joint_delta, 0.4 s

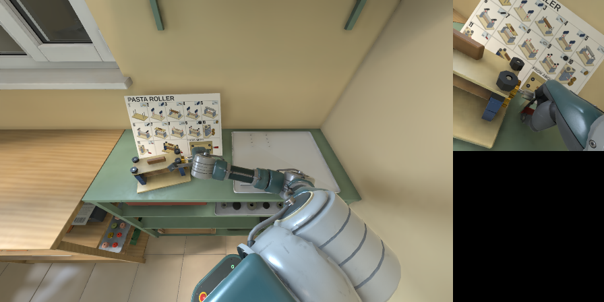R joints 15 41 -35 118 -2 -81 75, 521 -203 35, 24 1 -97, 85 -48 20, 5, tips 15 32 124, 16 59 125, 7 45 63, -10 43 56, -22 42 51. Torso joints 722. Base. Head -39 50. Camera 112 -52 619, 50 -40 -77, -63 -78 0

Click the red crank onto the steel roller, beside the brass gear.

R509487494494495493497495t504523492i504478490m500500500r500500500l501500500 B500500500
